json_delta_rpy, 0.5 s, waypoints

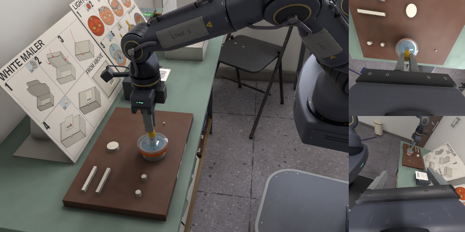R 446 -88 317, 0 90 -43, 89 20 40, 110. L 492 421 122, 0 0 -100, 21 -98 0, 12. Base. Camera 148 1024 670, 33 -72 -61, -92 -38 -5

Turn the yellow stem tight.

{"right": {"position": {"x": 0.5, "y": 0.6, "z": -0.2}, "rotation": {"roll": 0.0, "pitch": -0.1, "yaw": 0.0}}, "left": {"position": {"x": 0.6, "y": -0.2, "z": -1.1}, "rotation": {"roll": 0.1, "pitch": 0.1, "yaw": -0.1}, "grip": 0.25}, "base": {"forward": 0.1, "left": 0.1, "turn_left": 0.0}}
